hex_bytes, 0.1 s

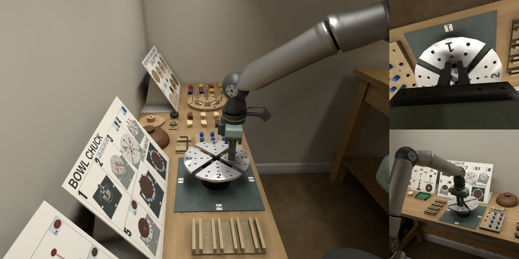R 106 451 625, 0 100 0, -13 0 -99, 14. Base. Camera 556, -1 50 87, 100 2 0

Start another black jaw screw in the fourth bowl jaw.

7FC8017FF800800800C90800800800
